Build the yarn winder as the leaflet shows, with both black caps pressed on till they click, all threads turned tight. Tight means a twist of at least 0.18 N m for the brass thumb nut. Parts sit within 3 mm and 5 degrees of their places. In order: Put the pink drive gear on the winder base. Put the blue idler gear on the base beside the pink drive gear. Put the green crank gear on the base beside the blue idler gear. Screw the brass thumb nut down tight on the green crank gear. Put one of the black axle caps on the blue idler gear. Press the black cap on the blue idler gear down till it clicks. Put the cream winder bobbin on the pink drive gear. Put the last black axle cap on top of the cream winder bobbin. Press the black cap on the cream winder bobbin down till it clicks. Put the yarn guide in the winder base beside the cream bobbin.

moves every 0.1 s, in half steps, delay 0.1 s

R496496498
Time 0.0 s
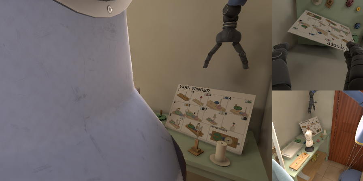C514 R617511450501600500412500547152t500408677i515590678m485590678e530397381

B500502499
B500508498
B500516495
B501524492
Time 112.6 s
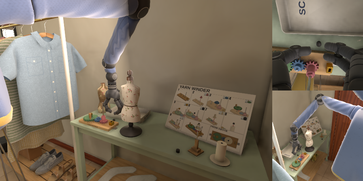C514 R460600500501600500589500454029t500473658i515525660m485525660e499444424

R499546498500496500500t500507498i500494498m500495498e507560503
R499544498t500500501i500499501m500499501e517572493
R499538498t500502499i500497499m500497499e510562497
R497526500t500498501i500501501m500500501
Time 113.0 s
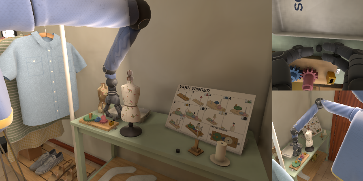C514 R460610500500600500590500456021t500478658i515521659m485522659e501456424

R496520501t500499501m500500501
R497510500i500501501
R497502500
hold
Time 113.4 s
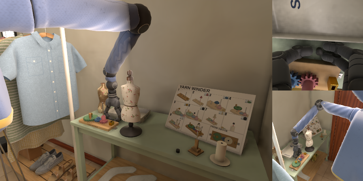C514 R460613500501600500590500456022t500477658i515522660m485521660e501459425

hold
Rt500505500i500495500m500495500
hold
hold
Rt500503500i500495500m500495500
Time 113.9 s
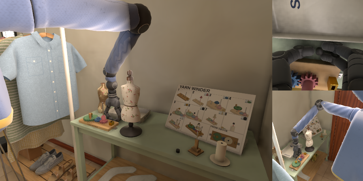C514 R460613500501600500590500456014t500481658i515518660m485518660e501459425

Rt500503500i500495500m500495500
hold
Rt500498500i500495500m500501500
Ri500495500
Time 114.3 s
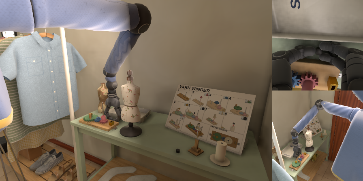C514 R460613500501600500590500456008t500483659i515513660m485515660e501459425

Ri500495500
Rt500501500i500501500m500499500
Rt500503499i500501499
Rt500505498i500499499m500496499
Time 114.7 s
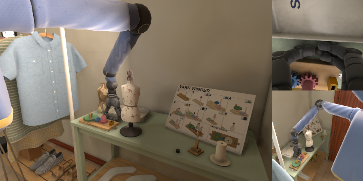C514 R460613500500600500590500456008t500482658i515510660m485515660e501459425

Rt500505497i500497498m500496498
Rt500503499i500498499m500497499
Rm500497499
Ri500499500
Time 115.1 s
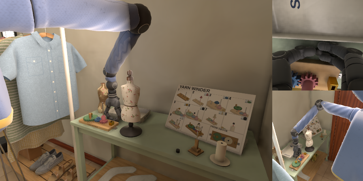C514 R460613500501600500590500456006t500484658i515509659m485515660e501459425

hold
Rm500496499
hold
R497486500
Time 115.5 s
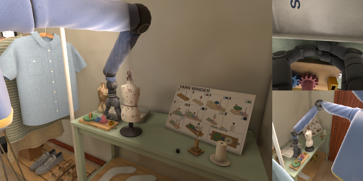C514 R460613500501600500590500456006t500484658i515509659m485514660e501459425

R497464500500502500500
R488442501500516500500
R475430503499536498500
R467430516497552500500
